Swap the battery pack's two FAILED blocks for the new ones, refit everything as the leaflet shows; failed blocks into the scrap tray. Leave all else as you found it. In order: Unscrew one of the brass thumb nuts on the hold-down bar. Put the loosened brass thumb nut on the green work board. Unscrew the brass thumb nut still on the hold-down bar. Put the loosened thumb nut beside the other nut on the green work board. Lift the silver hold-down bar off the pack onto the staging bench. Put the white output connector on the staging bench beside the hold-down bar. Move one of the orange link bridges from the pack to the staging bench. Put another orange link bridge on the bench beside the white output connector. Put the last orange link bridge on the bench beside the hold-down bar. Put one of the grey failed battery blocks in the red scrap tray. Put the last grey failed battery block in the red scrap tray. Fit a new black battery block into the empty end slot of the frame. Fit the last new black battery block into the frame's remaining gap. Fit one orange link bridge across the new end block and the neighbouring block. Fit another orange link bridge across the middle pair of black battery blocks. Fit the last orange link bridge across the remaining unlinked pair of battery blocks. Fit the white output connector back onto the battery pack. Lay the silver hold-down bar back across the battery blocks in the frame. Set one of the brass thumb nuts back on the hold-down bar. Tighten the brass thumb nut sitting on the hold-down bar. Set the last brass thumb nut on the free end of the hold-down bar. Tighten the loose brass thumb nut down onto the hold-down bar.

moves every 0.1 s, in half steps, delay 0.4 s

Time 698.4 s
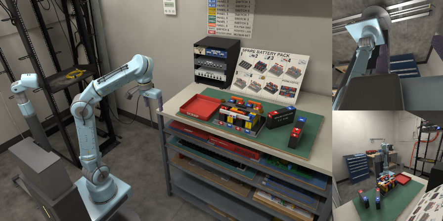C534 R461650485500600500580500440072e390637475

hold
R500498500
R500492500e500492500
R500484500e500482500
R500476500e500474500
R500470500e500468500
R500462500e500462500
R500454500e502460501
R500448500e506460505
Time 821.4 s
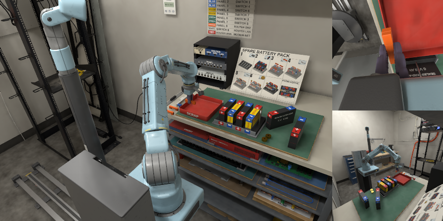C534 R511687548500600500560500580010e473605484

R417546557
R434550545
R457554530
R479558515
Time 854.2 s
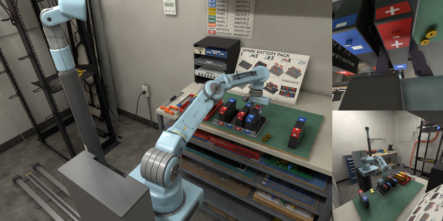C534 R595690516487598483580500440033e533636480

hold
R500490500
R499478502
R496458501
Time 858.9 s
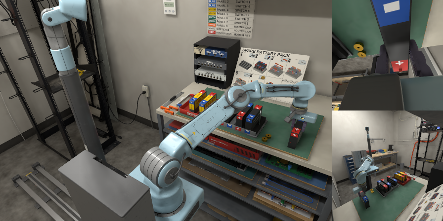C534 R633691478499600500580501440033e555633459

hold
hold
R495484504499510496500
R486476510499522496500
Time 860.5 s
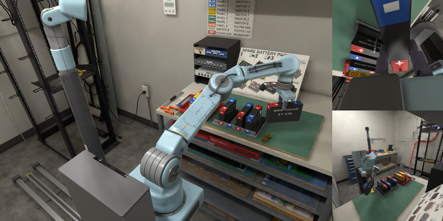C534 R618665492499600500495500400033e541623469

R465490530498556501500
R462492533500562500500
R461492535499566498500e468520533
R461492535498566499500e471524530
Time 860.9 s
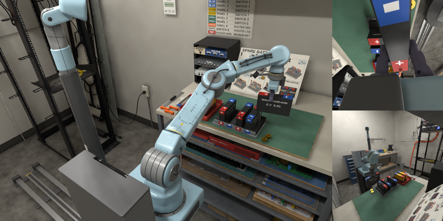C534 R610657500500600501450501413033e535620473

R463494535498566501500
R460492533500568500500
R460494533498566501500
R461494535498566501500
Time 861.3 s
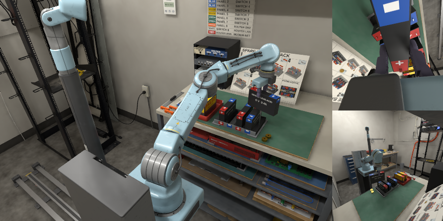C534 R602657507500600501416501446033e528623479

R462494533498564501500
R460494533500566500500
R462496533500564500500e483528518
R464496532500560500500e484522515
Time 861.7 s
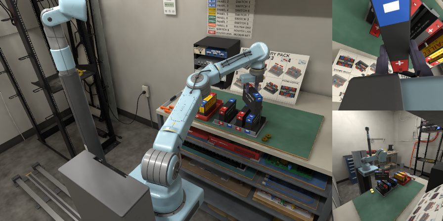C534 R593657515500600501400500494033e521627484

R474508523498546501500e482512510
R479522515501532502500e485516511
R491544505501516502500e485530513
R496558501e485542513
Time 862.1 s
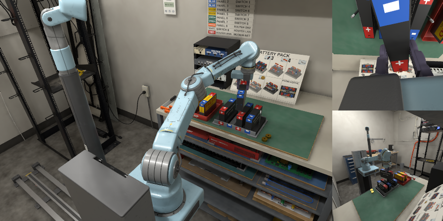C534 R585657523501600501409501542033e515633489

R498564499499500502500e491538511
R498562499e497538509
R498546499
R499530498
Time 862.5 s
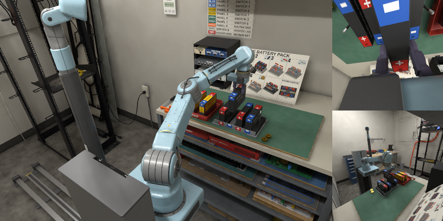C534 R582666526502600501420501560033e511639492

R499512496
hold
hold
hold
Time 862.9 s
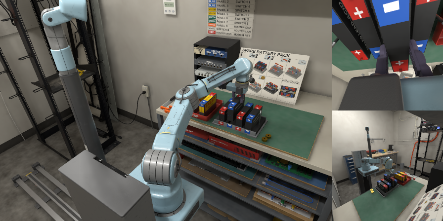C534 R582678526501600501420501560033e508649495

R500490500501500504500
hold
R499496498
R500508500
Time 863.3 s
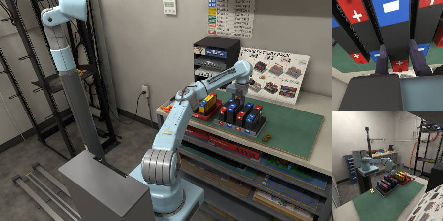C534 R582681525501600500420501560033e508651495

R501516502501502504500
R502520499
R499520498
R498520499
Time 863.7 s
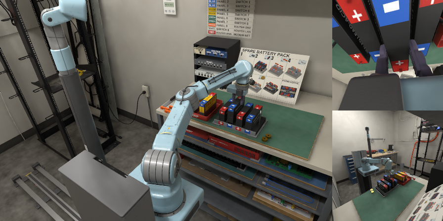C534 R582682526500600501420500560033e508651495

R498516501
R499510498
R499504498
hold
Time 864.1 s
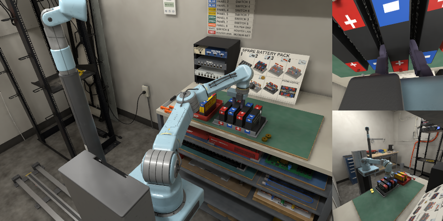C534 R583688526500600502421499561033e509655495

hold
R499512498498500501510
R499512498498500501504
hold
R498500501
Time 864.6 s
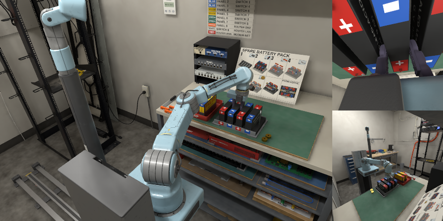C534 R583690526499600502421499561033e509657495

R500492500
R502480499
R503458497e507476496
R501438498
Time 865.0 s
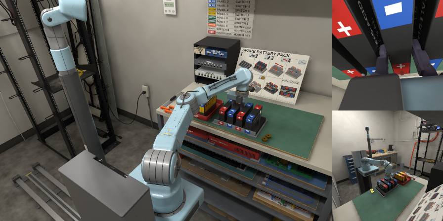C534 R583691526499600501421499561038e509658495

R497436503500494500497
R487450506500482500500
R475470514500464500492
R460488521500444500500
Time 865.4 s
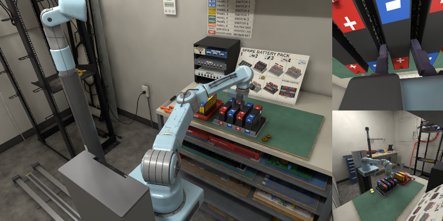C534 R583687525499600501421499561038e509655495

R448496527500424500495e449478511
R439498531500412500500e443476511
R435498533500406500500e440470508
R433498533500404500500e445466506
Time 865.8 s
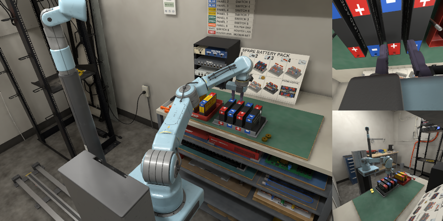C534 R580676527499600501413499549029e508645495

R433500535498406501500e448468501
R433500535498404501500e449468499
R433500533500404500497e454468500
R433500533501404502500e455470495
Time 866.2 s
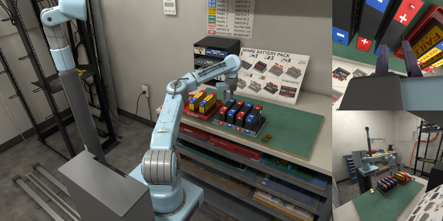C534 R567675533499600501401499487024e496640497

R435504533498404501500e458472494
R433504535500404500500e460472493
R433502535500404500500e464474492
R433502533500404500500e469476493
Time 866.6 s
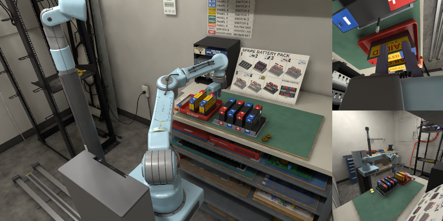C534 R552675540499600500434499425024e484633496

R433502533500404500500e468478491
R433504533500406500500
R435504535500404500500
R435504535500404500500
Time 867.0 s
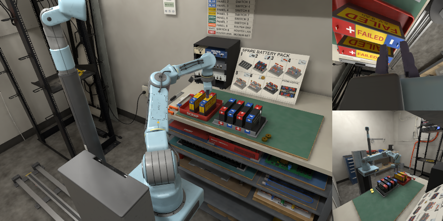C534 R538676547500600499501499400021e476627495

R435504533500404500500e482490495
R433508533500406500500
R433518533500406500500
R435532533500404500500
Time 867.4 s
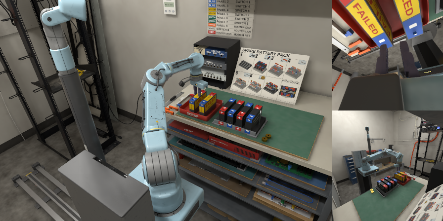C534 R523677555500600499568499426021e470622493

R435550533498404501500
R433564535498404501500e491534511
R439574531501410502500e488542514
R446580527501422502500
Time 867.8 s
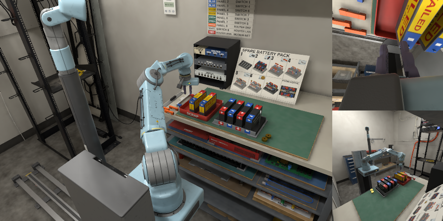C534 R508679562501600500599499490021e467620492

R458572521500442500500
R477552513502466499500
R490526503502484501500
R498510501
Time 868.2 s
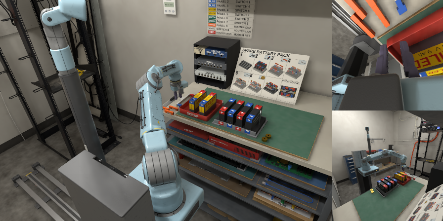C534 R494692569501600500582500557021e465627494

hold
R500500500
hold
R500508500
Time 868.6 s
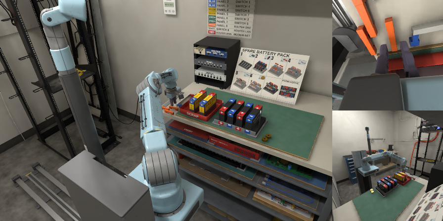C534 R488704572500600500561499580021e464633496

R500522500
R502532501498498501500
R503534503
R503526503
R501512502
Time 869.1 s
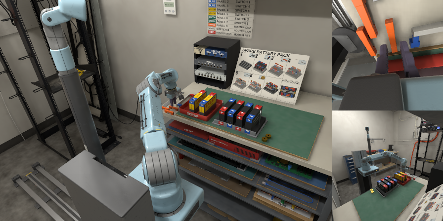C534 R488705572500600501561499580021e464633496

hold
hold
R500500500500500500479
hold
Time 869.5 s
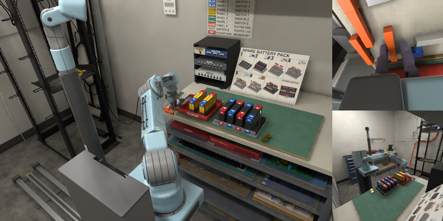C534 R489711572500600500560500580021e466638497

hold
hold
hold
hold
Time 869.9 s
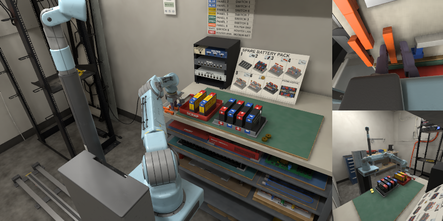C534 R489712572500600500560500580019e466638497

hold
hold
R500486500
R502466499
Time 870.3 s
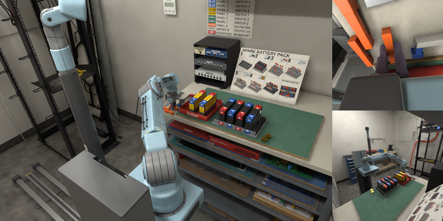C534 R489712572500600500560500580010e466638498

R509440495
R522420489e500454487
R544406480
R561404475
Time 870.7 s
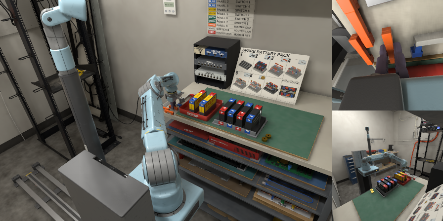C534 R489711573500600500560500580010e466638497

R578414468
R589424462
R600446457
R607466454e549468481
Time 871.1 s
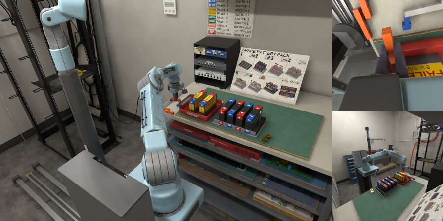C534 R495692570500600500560500580010e467628495

R612482451e550478487
R612490451e557484487
R614494450e563490487
R611494451
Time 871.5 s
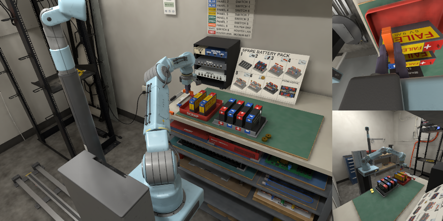C534 R516677561500600500560500580010e477615490

R604494456
R596496460
R587500463
R581502465
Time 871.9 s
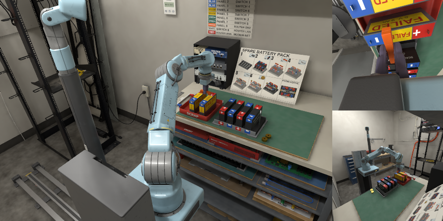C534 R541675551500600500560500580010e489612488

R588504460e557518489
R604508456e568528483
R611510451500502500500e581534479
R607510452e584538474
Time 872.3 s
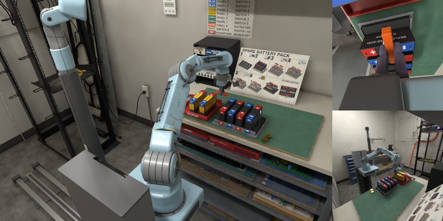C534 R561675542500600500560500580010e503612484

R596510458e580542473
R581512465e570544474
R557512474
R537508484
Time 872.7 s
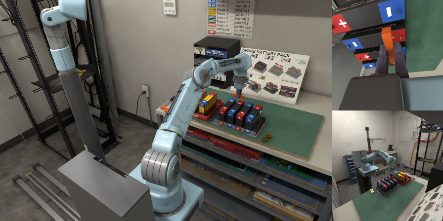C534 R583676533500600500560500580010e519617481

R517504493
hold
R500500500
hold
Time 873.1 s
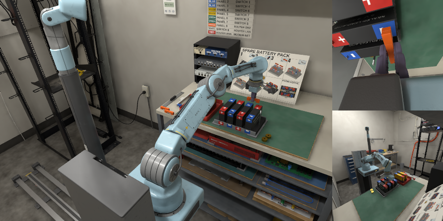C534 R598678526500600500560500580010e534626476

hold
R498510501
R498520501
R498522501
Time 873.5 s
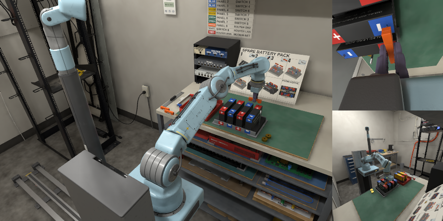C534 R601679525500600500560500580010e536628475

R498518501502500499500
R500510500
hold
hold
